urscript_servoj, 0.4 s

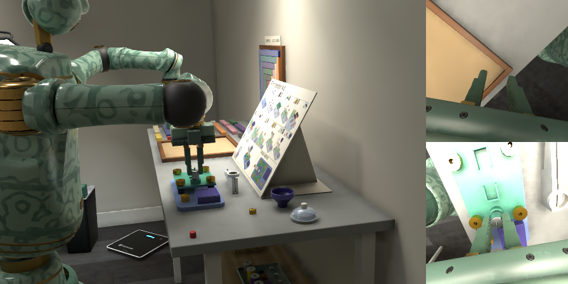R joints 102 17 -92 103 122 -108 31, 458 -20 74, 0 -1 -100, 100 -1 0, 18. L joints 138 72 -123 118 131 -103 13, 443 353 130, 1 0 -100, -89 -46 -1, 34. Torso joints 223. Base. Camera 324 -1183 414, 15 96 -22, 98 -17 -5
servoj([1.7763, 0.2922, -1.5987, 1.7958, 2.1372, -1.8798, 0.5451]) # right
rq_move(212) # right
servoj([2.4043, 1.2507, -2.1414, 2.0679, 2.2832, -1.7911, 0.2255]) # left
rq_move(177) # left
set_torso([0.223])
set_base([0.000, 0.000, 0.0000])

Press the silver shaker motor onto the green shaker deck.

servoj([1.7397, 0.2898, -1.6084, 1.7857, 2.0917, -1.8631, 0.5307]) # right
rq_move(254) # right
servoj([2.4019, 1.2483, -2.1414, 2.0641, 2.2827, -1.7891, 0.2227]) # left
set_base([0.000, 0.000, -0.0003])
